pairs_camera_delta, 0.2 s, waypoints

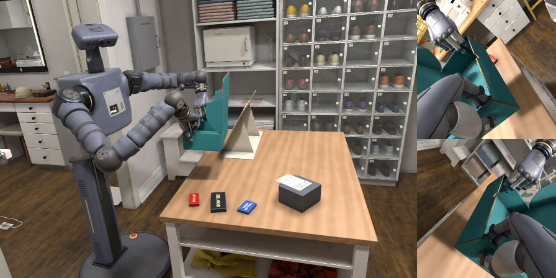R -73 -1 1306, 24 91 34, 18 -39 90, 4, tips 14 38 124, 23 57 125, 5 57 125, -10 43 56, -22 42 51. L -30 -88 1525, 23 92 31, 18 -35 92, 4, tips 15 -36 124, 24 -55 125, 6 -55 124, -11 -43 56, -22 -42 51. Base. Camera 1523, -7 -93 -36

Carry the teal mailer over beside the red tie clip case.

R: position x=+9 y=+22 z=-20 rotation rx=-0.7 ry=-2.3 rz=-0.9 grip=-4 thumb thumb_x=+3 thumb_y=+25 thumb_z=-11 index index_x=-2 index_y=-13 index_z=-5 middle middle_x=+0 middle_y=-12 middle_z=-6 ring ring_x=+0 ring_y=-1 ring_z=+0 little little_x=+0 little_y=+0 little_z=+0 | L: position x=+0 y=+22 z=-17 rotation rx=-0.1 ry=-2.2 rz=-1.3 grip=-4 thumb thumb_x=+2 thumb_y=-27 thumb_z=-12 index index_x=-2 index_y=+10 index_z=-4 middle middle_x=-1 middle_y=+13 middle_z=-8 ring ring_x=+0 ring_y=+0 ring_z=+0 little little_x=+1 little_y=+0 little_z=+0 | base forward=+0 left=+0 turn_left=+0.0
